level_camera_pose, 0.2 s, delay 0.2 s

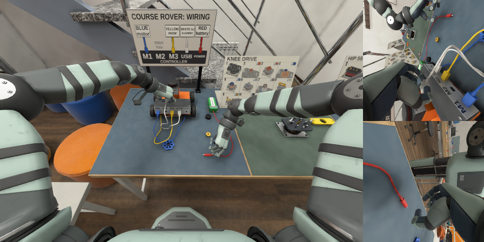R 131 484 264, -49 87 5, -10 0 -100, 14, tips 14 20 91, 14 58 91, 6 36 62, -8 34 55. L -69 390 465, -1 92 40, -100 -3 4, 6, tips 14 -26 91, 17 -51 92, 5 -38 52, -9 -36 47. Base. Head 0 49. Camera 546, 0 75 66, 100 0 0
R533621316451587505490500400014t500500500i500500500m500500500r500500500 L483597366499592540400497504006t500500500i500500500m500500500r500500500 B500500500 E500500

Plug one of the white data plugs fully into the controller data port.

R533623315451587502498501400014r500500499 L488599375499592539400497504000t503482491i501517489
